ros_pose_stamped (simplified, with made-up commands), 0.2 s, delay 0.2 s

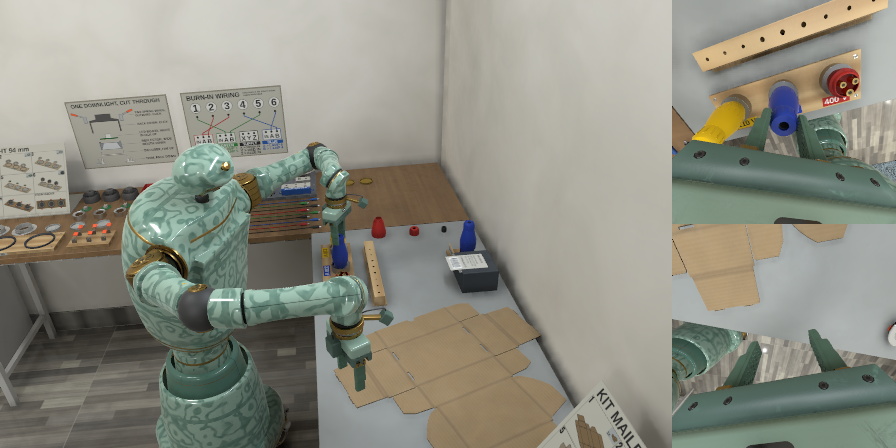R 639 -320 181, 1 1 -100, 73 -68 0, 66. L 409 274 137, 0 0 -100, -13 -99 0, 35. Base. Camera 941 -1133 1045, -31 81 -49, 94 32 -6
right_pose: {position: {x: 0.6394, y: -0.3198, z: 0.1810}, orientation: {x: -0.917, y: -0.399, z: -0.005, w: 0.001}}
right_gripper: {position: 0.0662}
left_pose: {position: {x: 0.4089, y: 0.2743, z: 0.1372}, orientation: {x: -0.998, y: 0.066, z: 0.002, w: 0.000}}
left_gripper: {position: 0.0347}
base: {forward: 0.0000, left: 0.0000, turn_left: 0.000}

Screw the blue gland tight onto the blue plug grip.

right_pose: {position: {x: 0.6393, y: -0.3199, z: 0.1811}, orientation: {x: -0.917, y: -0.399, z: -0.005, w: 0.001}}
left_pose: {position: {x: 0.4082, y: 0.2742, z: 0.1364}, orientation: {x: -0.907, y: 0.422, z: 0.003, w: 0.001}}
left_gripper: {position: 0.0250}
base: {forward: -0.0001, left: 0.0001, turn_left: 0.000}
